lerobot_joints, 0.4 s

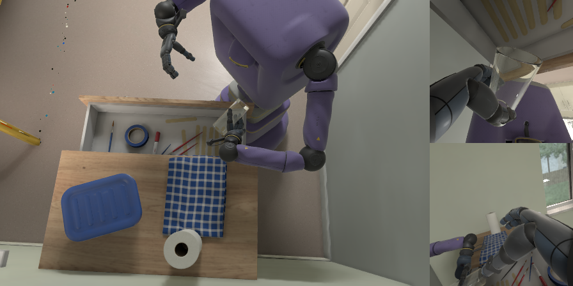R joints 47 27 -26 128 -114 62 -119, 425 -30 260, -14 88 -46, 91 30 28, 83, tips 17 -11 104, 26 92 107, 7 92 107. L joints 61 50 -66 101 -52 98 -59, 335 162 65, -57 -82 2, 41 -26 87, 54, tips 17 -7 106, 26 -76 107, 7 -76 107. Torso joints 374. Camera 653 462 1143, -17 -22 -96, -81 59 0
{"right_j1.pos": 47.1, "right_j2.pos": 26.9, "right_j3.pos": -25.6, "right_j4.pos": 128.4, "right_j5.pos": -114.5, "right_j6.pos": 62.0, "right_j7.pos": -118.8, "right_grip.pos": 100, "right_thumb_x.pos": 16.7, "right_thumb_y.pos": -10.8, "right_thumb_z.pos": 104.2, "right_index_x.pos": 26.3, "right_index_y.pos": 91.7, "right_index_z.pos": 106.6, "right_middle_x.pos": 7.2, "right_middle_y.pos": 91.7, "right_middle_z.pos": 106.6, "left_j1.pos": 60.9, "left_j2.pos": 50.3, "left_j3.pos": -66.2, "left_j4.pos": 101.1, "left_j5.pos": -52.1, "left_j6.pos": 97.6, "left_j7.pos": -59.2, "left_grip.pos": 65, "left_thumb_x.pos": 17.3, "left_thumb_y.pos": -6.9, "left_thumb_z.pos": 105.7, "left_index_x.pos": 26.3, "left_index_y.pos": -76.4, "left_index_z.pos": 106.6, "left_middle_x.pos": 7.2, "left_middle_y.pos": -76.5, "left_middle_z.pos": 106.6, "t1.pos": 374.2}

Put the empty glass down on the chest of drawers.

{"right_j1.pos": 47.1, "right_j2.pos": 26.9, "right_j3.pos": -25.6, "right_j4.pos": 128.4, "right_j5.pos": -114.5, "right_j6.pos": 62.0, "right_j7.pos": -118.8, "right_grip.pos": 100, "right_thumb_x.pos": 16.7, "right_thumb_y.pos": -10.8, "right_thumb_z.pos": 104.2, "right_index_x.pos": 26.3, "right_index_y.pos": 91.7, "right_index_z.pos": 106.6, "right_middle_x.pos": 7.2, "right_middle_y.pos": 91.7, "right_middle_z.pos": 106.6, "left_j1.pos": 66.2, "left_j2.pos": 55.0, "left_j3.pos": -62.5, "left_j4.pos": 105.1, "left_j5.pos": -60.3, "left_j6.pos": 97.7, "left_j7.pos": -62.9, "left_grip.pos": 47, "left_thumb_x.pos": 18.0, "left_thumb_y.pos": -34.4, "left_thumb_z.pos": 100.9, "left_index_x.pos": 26.3, "left_index_y.pos": -55.4, "left_index_z.pos": 102.5, "left_middle_x.pos": 7.2, "left_middle_y.pos": -64.5, "left_middle_z.pos": 105.5, "t1.pos": 374.3}
